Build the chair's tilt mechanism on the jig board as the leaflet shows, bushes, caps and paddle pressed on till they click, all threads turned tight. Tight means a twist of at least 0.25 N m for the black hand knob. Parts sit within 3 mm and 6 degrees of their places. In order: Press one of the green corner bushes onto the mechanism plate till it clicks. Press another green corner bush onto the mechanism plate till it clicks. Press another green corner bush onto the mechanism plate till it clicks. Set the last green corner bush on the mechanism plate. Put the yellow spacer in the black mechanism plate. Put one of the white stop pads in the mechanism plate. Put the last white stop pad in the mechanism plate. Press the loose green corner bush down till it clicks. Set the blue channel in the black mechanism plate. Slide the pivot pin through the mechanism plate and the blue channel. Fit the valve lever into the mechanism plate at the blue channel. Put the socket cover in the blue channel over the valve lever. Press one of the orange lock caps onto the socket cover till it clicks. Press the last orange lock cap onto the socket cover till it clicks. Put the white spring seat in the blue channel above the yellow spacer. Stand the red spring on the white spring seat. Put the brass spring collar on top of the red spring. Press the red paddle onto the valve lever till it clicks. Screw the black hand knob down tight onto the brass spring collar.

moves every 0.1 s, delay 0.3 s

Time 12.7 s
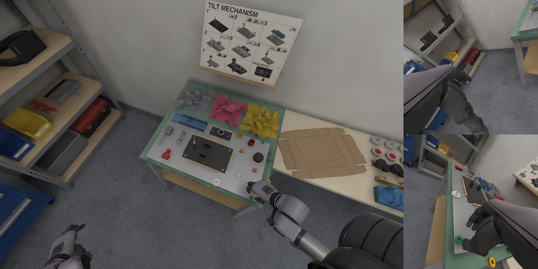C560 R558710288496600505442494581021t516530623i522566625m505567624r489540565l473538559e612627205 L386694242500600500558500419096t515512623i526395624m505394625r484394622l460398603e453652163 E464560

hold
hold
hold
hold
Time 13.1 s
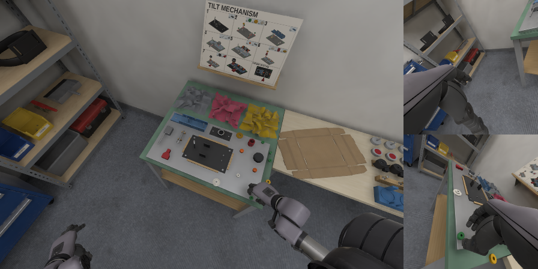C560 R559711287496600506442493581028t515525625i522569625m505569625r489540566l473538559e612627203 L386694242500600500558500419096t515512623i526395624m505394625r484394622l460398603e453652163 E464560

R497508499
R494516499
R494517499
R498512500
R501507500
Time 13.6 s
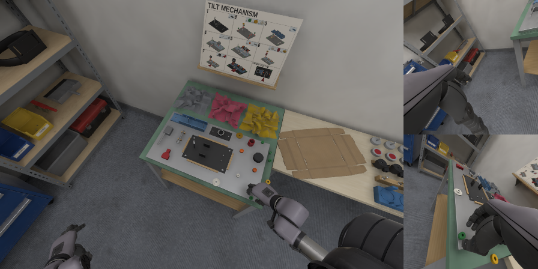C560 R558713286496600506442493581029t515525625i522569626m505569625r489540566l473538559e611628203 L386694242500600500558500419096t515512623i526395624m505394625r484394622l460398603e453652163 E464560

hold
hold
hold
Rt500504500i500498500m500499500
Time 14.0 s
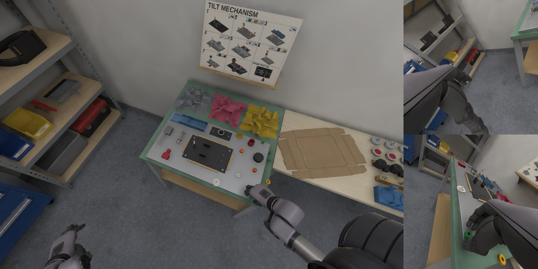C560 R557718286496600506442493581029t515525625i522569626m505569625r489540566l473538559e607631203 L386694242500600500558500419096t515512623i526395624m505394625r484394622l460398603e453652163 E464560

Rt500507500i499494500m500495500
Ri499491500m500492500
Rt500506500i499494500m500490500
Rt500505500i499494500m500495500
Rt500503500i500498500
Rt501505498i500496499m500499499
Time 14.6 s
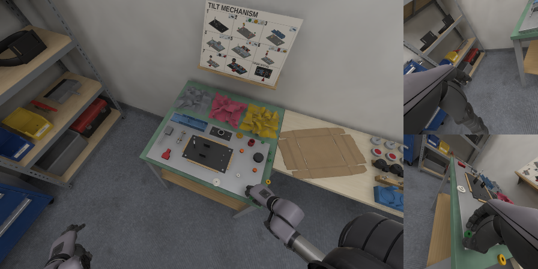C560 R557718286496600506442493581019t515530625i522564626m505565625r489540566l473538559e607631203 L386694242500600500558500419096t515512623i526395624m505394625r484394622l460398603e453652163 E464560

Rt501509497i500495498m500497498r500500497l500500498
R498499502t501512496i500494498m500495498
R491494510499500500500t501509497i500495498m500497498r500500497l500500497
R482490520t501509497i500494498m500496498r500500497
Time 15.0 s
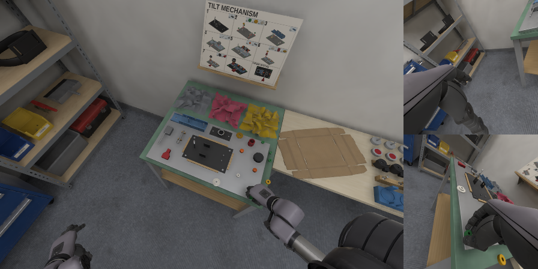C560 R557718286496600506442493581012t515533625i522560626m505560625r489540566l473538559e607631203 L386694242500600500558500419096t515512623i526395624m505394625r484394622l460398603e453652163 E464560

R472492531498500499500l500500498
R465496539498500498500m500496499r500500497l500500498
R462498542498500498500
R462499543498500499500t501511497m500495499r500501497l500500498
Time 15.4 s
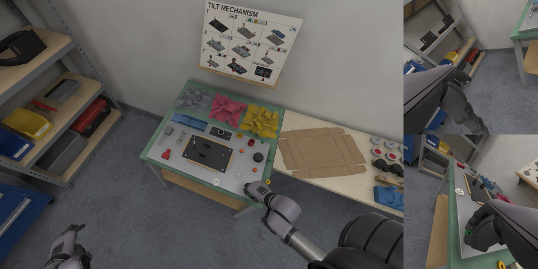C560 R555716289496600505442494581010t515535624i522559625m505560625r489540563l473538557e605633206 L386694242500600500558500419096t515512623i526395624m505394625r484394622l460398603e453652163 E464560

R464499541498500499500t502512497i499493498m500494498l500501498
R465499539498500498500t502513496i499492498r500501498l500501498
R472502531r500501498l500501498
R480504522499500499500
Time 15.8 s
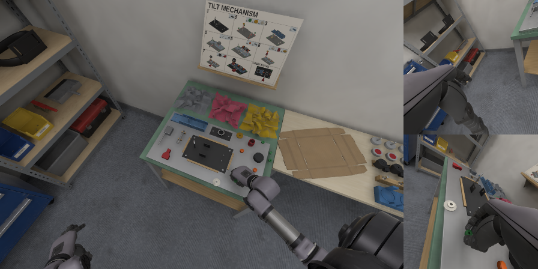C560 R538714308498600502442498581010t515535624i522559625m505559625r489540559l473538554e590646219 L386694242500600500558500419096t515512623i526395624m505394625r484394622l460398603e454652163 E464560

R490504511r500501499l500501499
hold
hold
hold
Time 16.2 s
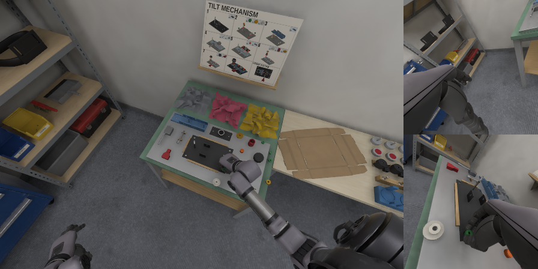C560 R527715321500600499442501581009t515535624i521559626m505559625r488542557l473539552e576652232 L386694243500600500558500419096t515512623i526395624m505394625r484394622l460398603e454652163 E464560

hold
hold
hold
R501502498
R502503497
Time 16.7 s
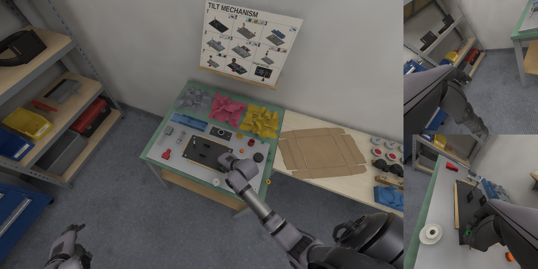C560 R525716323501600499442501581009t515535624i521559626m505559625r488542556l472539551e575653233 L386694242500600500558500419096t515512623i526395624m505394625r484394622l460398603e453652163 E464560

R502504498
R501503500
hold
R500501500
hold
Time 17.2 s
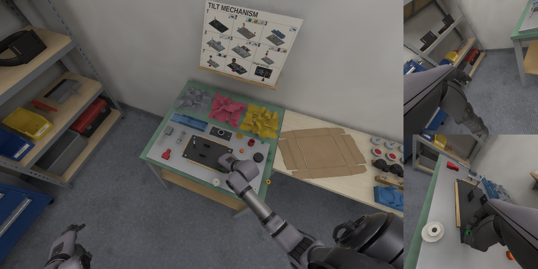C560 R525717322501600499442501581009t515535624i521559626m505559625r488542556l472539551e575652232 L386694242500600500558500419096t515512623i526395624m505394625r484394622l460398603e453652163 E464560

hold
R498501501
R497501503
R498501502
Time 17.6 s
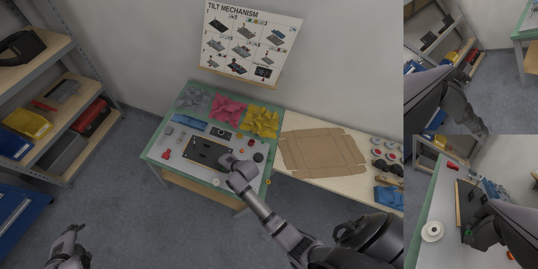C560 R525717322501600499442501581009t515535624i522559626m505559625r488542556l472539551e575652232 L386694242500600500558500419096t515512623i526395624m505394625r484394622l460398603e453652163 E464560

hold
R500501500
R500501499
hold
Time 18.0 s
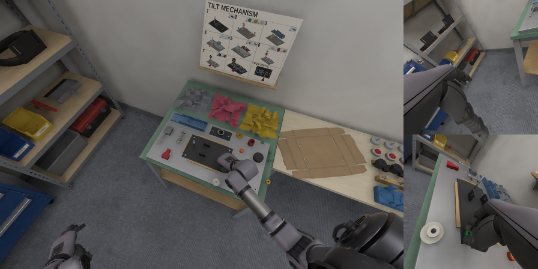C560 R525717322501600499442501581009t515534624i521558626m505558625r488542556l472539551e574653233 L386694242500600500558500419096t515512623i526395624m505394625r484394622l460398603e453652163 E464560

hold
R500500500
R500499500
R501499500
R502499499
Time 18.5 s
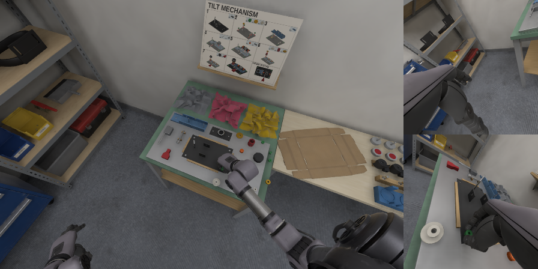C560 R525717322501600499442501581009t515534624i521558626m505558625r488542556l472539551e575653233 L386694242500600500558500419096t515512623i526395624m505394625r484394622l460398603e453652163 E464560

R502500499
R500502499
R498502502
R498501503
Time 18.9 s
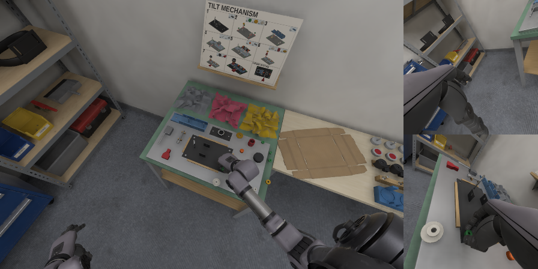C560 R526717322501600499442501581009t515534624i521558626m505558625r488542556l472539551e575653232 L386694242500600500558500419096t515512623i526395624m505394625r484394622l460398603e453652163 E464560

R499501502
R500501501t500513496m500496498r500501500l500501499
R500501500
hold
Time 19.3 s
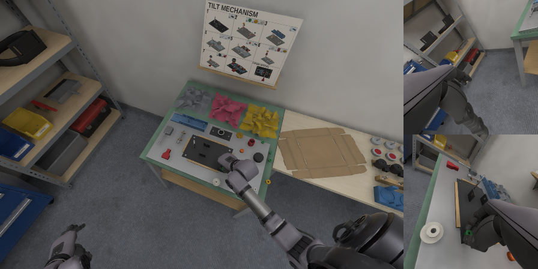C560 R525717322501600499442501581009t515534624i521558626m505558625r488542556l472539551e575653233 L386694242500600500558500419096t515512623i526395624m505394625r484394622l460398603e453652163 E464560

R501501500
hold
hold
R500500500
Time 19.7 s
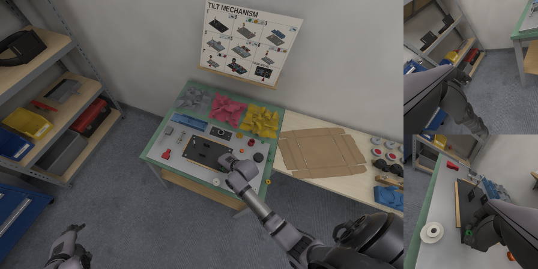C560 R525717322501600499442501581009t514534624i521558626m505558624r488543556l472540550e575653233 L386694242500600500558500419096t515512623i526395624m505394625r484394622l460398603e453652163 E464560

R500499500
R500499499
R500499498
hold
R500501500
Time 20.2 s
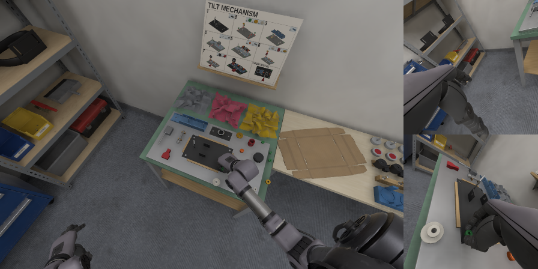C560 R525717322501600499442501581009t514534624i521558626m505558625r488543556l472540550e575653233 L386694242500600500558500419096t515512623i526395624m505394625r484394622l460398603e453652163 E464560

R499502502
R498501503
R498501502t503513496i499492497
R499501501
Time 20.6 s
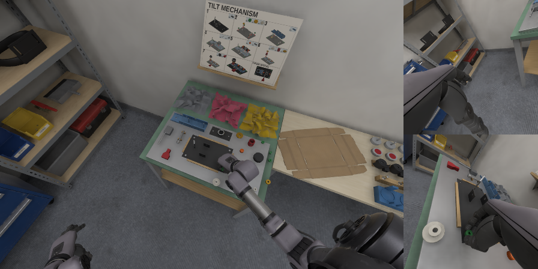C560 R525717322501600499442501581009t513534624i521558626m505559625r488543556l472540550e575653232 L386694242500600500558500419096t515512623i526395624m505394625r484394622l460398603e453652163 E464560

R500501500
hold
hold
R500500500
